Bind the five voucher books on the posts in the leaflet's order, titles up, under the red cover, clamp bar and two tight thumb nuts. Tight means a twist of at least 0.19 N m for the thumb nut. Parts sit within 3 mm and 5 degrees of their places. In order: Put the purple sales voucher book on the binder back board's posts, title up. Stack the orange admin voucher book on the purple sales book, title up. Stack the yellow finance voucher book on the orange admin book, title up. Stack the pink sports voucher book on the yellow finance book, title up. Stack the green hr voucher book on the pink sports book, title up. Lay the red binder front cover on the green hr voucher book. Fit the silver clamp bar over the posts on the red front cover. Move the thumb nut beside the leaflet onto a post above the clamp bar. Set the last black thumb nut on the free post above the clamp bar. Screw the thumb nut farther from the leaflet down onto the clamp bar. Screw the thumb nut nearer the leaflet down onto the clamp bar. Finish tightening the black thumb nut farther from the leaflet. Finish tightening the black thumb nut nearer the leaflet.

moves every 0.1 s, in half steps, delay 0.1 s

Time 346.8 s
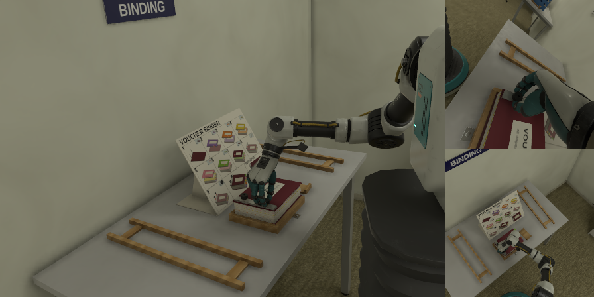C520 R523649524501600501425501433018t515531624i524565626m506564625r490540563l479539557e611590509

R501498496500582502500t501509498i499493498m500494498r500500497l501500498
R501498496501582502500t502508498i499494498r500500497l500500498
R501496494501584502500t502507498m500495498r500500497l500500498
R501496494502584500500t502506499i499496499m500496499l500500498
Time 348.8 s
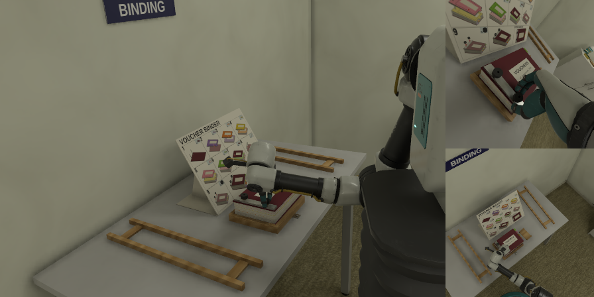C520 R523649523500600500516500599030t515525624i524570625m506570625r490541561l478540555e592615467

R500496500500382500500m500499500l501500502
R500496500500382502500r500500502l501500502
R500496498500384502500r500500502l500500501
R499496498500390502500
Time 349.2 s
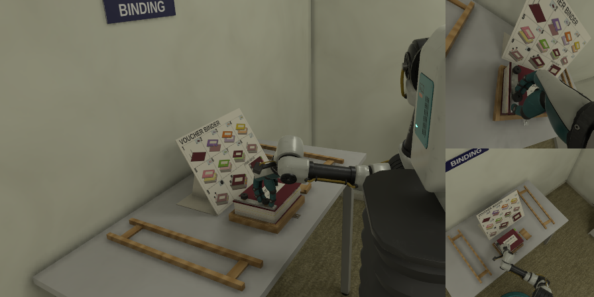C520 R524649524501600501437500578031t515524625i524570625m506569625r490540564l479539559e615611480

R499496498498396501500
R498496500498406501500
R498496500498416500500
R498496500498420500500
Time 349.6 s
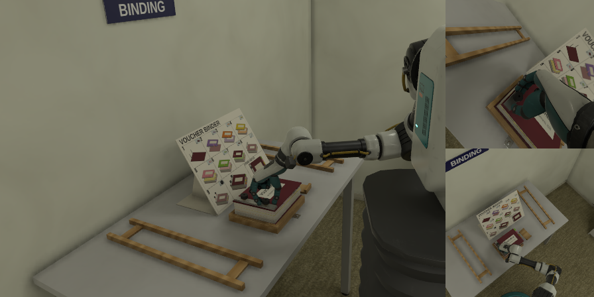C520 R524649524500600501401500516031t515524625i524570625m506569625r490540565l479539559e625595501

R498494501498420500500
R498496501498420501500
R498496501498414501500
R496494499498406500500
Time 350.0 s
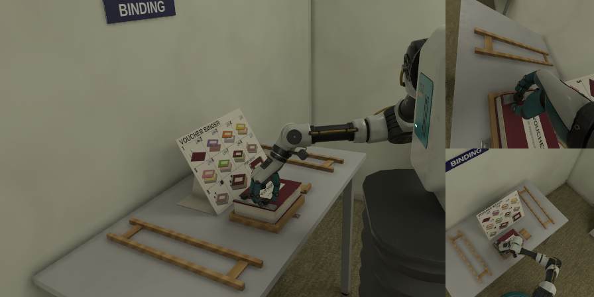C520 R524649524501600501408501460031t515524625i524570625m506569625r490540565l479539559e619588510

R497494497498408500500t500506500i500495500m500495500
R497494495498430500500
R497494495498458500500t500506500i500495500m500495500
R500494498500496500500t500501500i499500500m500499500
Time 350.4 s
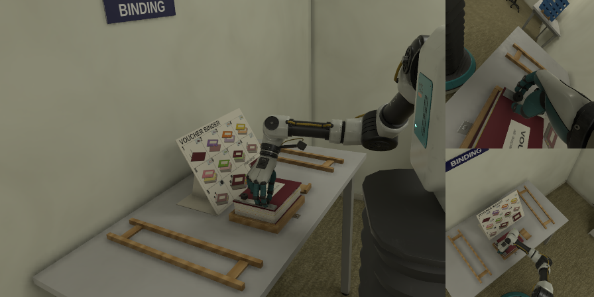C520 R523649524500600500446500416023t515528625i524566625m506566625r490540565l479539559e603592508

R502496499500530500500t501509497i499497499m500497498r500501499l500500499
R504498499500564498500t502517494i499493498m500493497r500500497l501500497
R505498497500586500500t502518493i499491497m500491496
R503496495500592500500t503519493i499489496m499490496r500500497l501501497
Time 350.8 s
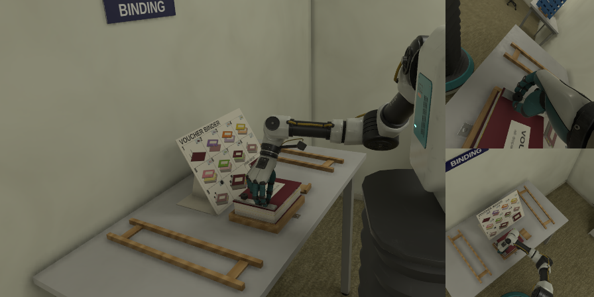C520 R523649525501600500434501425018t514532624i524566625m506564625r490540564l479539558e607591509

R501496494500588502500r500500497l501500497
R499496494500582502500t504519493i498488496r500500497l500500498
R499494494501582502500t505521492i498487496m500490496r500500497l500500498
R499494494502584500500r500501497l500500498
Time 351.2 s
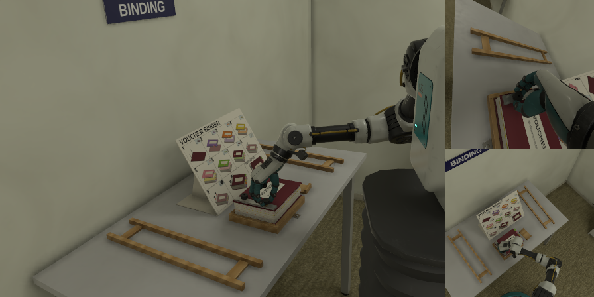C520 R524649524500600500403500478016t514533623i524565625m505562624r490540560l479539555e622589509

R499494494502588500500t505520493i498488497l500501498
R498494493500594500500
R497494495500602500500t504517494i497489497m500492497r499501499l500501499
R497496495502612500500t504515495i498490497m500493497l500501499
